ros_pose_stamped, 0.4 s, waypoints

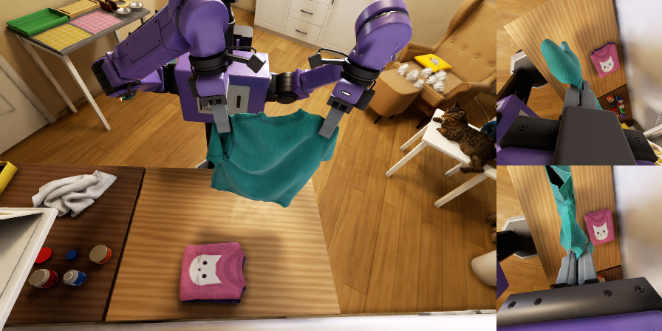R 461 25 517, 20 21 -96, 98 0 21, 7. L 454 267 517, 21 -12 -97, 81 -53 24, 6. Base. Camera 817 48 883, -56 8 -82, -1 100 10
right_pose: {position: {x: 0.4613, y: 0.0255, z: 0.5173}, orientation: {x: 0.694, y: 0.705, z: 0.146, w: 0.000}}
right_gripper: {position: 0.0068}
left_pose: {position: {x: 0.4541, y: 0.2668, z: 0.5171}, orientation: {x: 0.874, y: 0.471, z: 0.065, w: 0.101}}
left_gripper: {position: 0.0065}
base: {forward: 0.0000, left: 0.0000, turn_left: 0.000}

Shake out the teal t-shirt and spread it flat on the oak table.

right_pose: {position: {x: 0.4608, y: 0.0260, z: 0.5170}, orientation: {x: 0.694, y: 0.704, z: 0.148, w: -0.002}}
right_gripper: {position: 0.0070}
left_pose: {position: {x: 0.4540, y: 0.2668, z: 0.5172}, orientation: {x: 0.874, y: 0.471, z: 0.063, w: 0.101}}
left_gripper: {position: 0.0054}
